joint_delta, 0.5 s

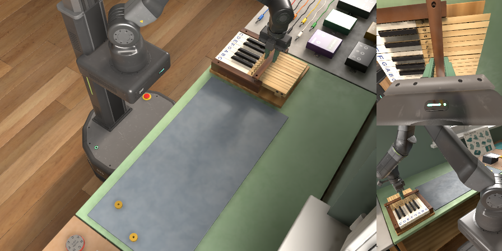R joints -40 47 77 0 55 -51, 524 307 102, 0 0 -100, 100 1 0, 23. Torso joints 405. Base. Camera 918 -766 1258, -33 45 -83, 81 59 -1

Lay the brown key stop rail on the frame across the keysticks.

R500505502500494500477 B500500500
